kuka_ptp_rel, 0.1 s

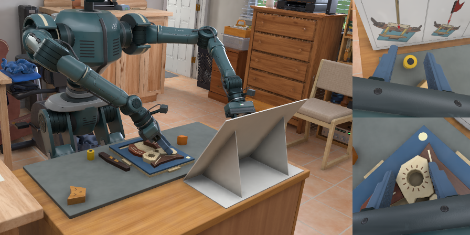R joints 93 17 -126 91 -121 18 44, 516 43 55, 35 55 -75, 85 -53 0, 54. L joints 94 56 -123 82 -90 20 8, 618 347 83, 62 -22 -75, -34 -94 -2, 43. Torso joints 423. Base. Camera 1455 -781 633, -69 63 -35, 65 76 7

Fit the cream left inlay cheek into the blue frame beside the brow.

R: PTP_REL {A1 -0.02, A2 0.04, A3 0.05, A4 0.05, A5 -0.09, A6 0.05, A7 0.04}
R: GRIP(44.1)
L: PTP_REL {A1 -0.84, A2 -0.43, A3 -0.16, A4 -0.38, A5 -0.82, A6 -0.88, A7 0.83}
